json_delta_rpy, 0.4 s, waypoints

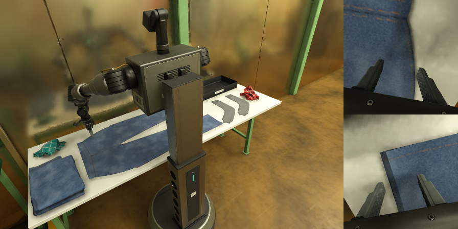R 589 -449 40, -1 0 -100, -100 2 1, 60. L 576 411 41, -1 0 -100, 100 -2 -1, 62. Base. Camera -849 508 964, 73 -43 -54, -54 -84 -7

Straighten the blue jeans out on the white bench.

{"right": {"position": {"x": 0.8, "y": 0.0, "z": -26.5}, "rotation": {"roll": -0.2, "pitch": -0.1, "yaw": 0.0}}, "left": {"position": {"x": 0.2, "y": -0.1, "z": -26.8}, "rotation": {"roll": 0.2, "pitch": -0.3, "yaw": -0.5}}, "base": {"forward": 0.3, "left": 0.0, "turn_left": 0.0}}
